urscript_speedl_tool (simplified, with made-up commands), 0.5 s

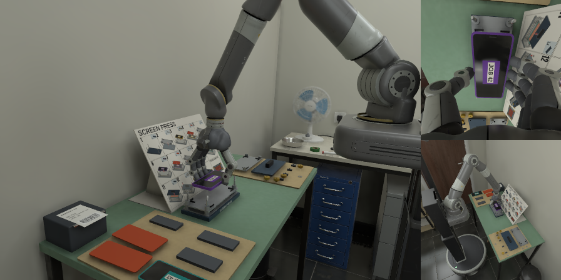R 16 374 973, -2 100 1, -87 -2 49, 70, tips 0 -48 176, 30 46 178, 0 46 178, -30 46 178. Base. Camera 481, 0 24 97, 100 -2 0

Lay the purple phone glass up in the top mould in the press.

speedl(in_tool([0.001, 0.000, 0.070, 0.00, 0.00, 0.02]), a=5)
rq_move(162)
set_thumb([0.000, 0.000, 0.000])
set_index([0.000, 0.000, 0.000])
set_middle([0.000, 0.000, 0.000])
set_ring([0.000, 0.000, 0.000])
set_base([0.000, 0.000, 0.000])
